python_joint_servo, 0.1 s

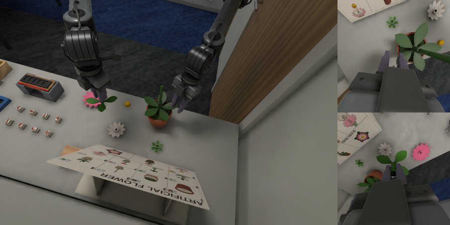R joints -24 5 -10 119 -2 -94 52, 286 -200 214, 1 0 -100, -64 -77 0, 16. L joints -22 14 -26 109 -12 -62 -6, 296 85 156, 26 -22 -94, -74 -67 -5, 26. Torso joints 705. Base. Camera 671 -39 731, -52 13 -85, 7 99 11
right.servo_j([-0.424, 0.082, -0.169, 2.075, -0.028, -1.638, 0.914])
right.gripper.move(0.016)
left.servo_j([-0.384, 0.248, -0.457, 1.894, -0.215, -1.087, -0.111])
left.gripper.move(0.026)
torso.move(0.705)
base.move(0.000, 0.000, 0.000)

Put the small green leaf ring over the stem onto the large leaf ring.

right.servo_j([-0.381, 0.118, -0.306, 2.149, -0.029, -1.753, 1.093])
right.gripper.move(0.000)
left.servo_j([-0.281, 0.162, -0.353, 1.793, -0.409, -1.236, -0.142])
